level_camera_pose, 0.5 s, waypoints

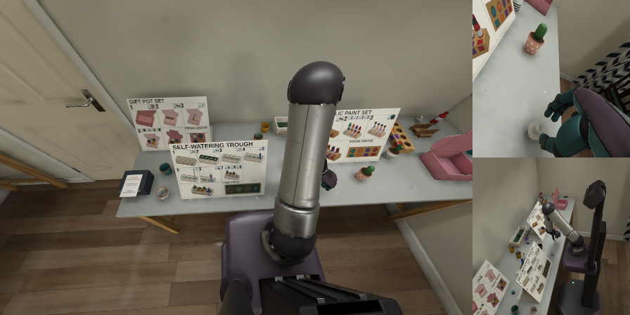R 410 713 317, 0 100 0, 96 0 -28, 27, tips 15 26 124, 24 68 125, 6 69 125, -10 40 66, -21 39 60. Base. Camera 1590, 0 84 55, 100 0 0
R602678329500600500596500472027t500500500i500500500m500500500r500500500l500500500 B500500500

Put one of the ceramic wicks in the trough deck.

R602686329500600500596500472028
